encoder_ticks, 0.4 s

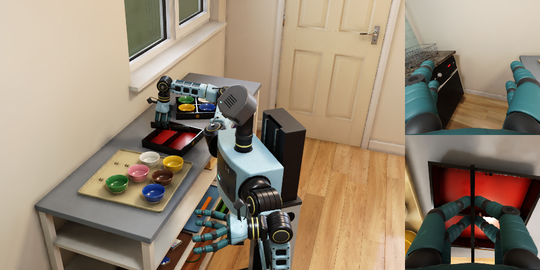R joints 73 126 -68 96 -79 92 -80, 211 -649 924, 8 -4 -100, -61 -79 -1, 0, tips 19 -8 130, 19 9 131, -19 9 131, -19 -8 130. L joints 3 36 73 142 -85 88 -101, 341 378 1131, 94 -32 -7, -33 -93 -14, 112, tips 19 66 131, 19 -66 131, -19 -66 131, -19 66 131. Torso joints 563. Base. Camera 603 1221 1928, -27 -83 -49, -95 31 0
2876,3480,1274,3135,1144,3090,1137,0,19,-8,130,19,9,131,-19,9,131,-19,-8,130,2088,2454,2881,3667,1083,3049,897,112,19,66,131,19,-66,131,-19,-66,131,-19,66,131,563,0,0,2048

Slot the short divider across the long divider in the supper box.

2885,3501,1241,3114,1133,3078,1170,0,19,4,125,19,-9,121,-19,-10,121,-19,9,122,2087,2450,2881,3669,1083,3049,895,112,19,66,131,19,-66,131,-19,-66,131,-19,66,131,565,0,0,2048
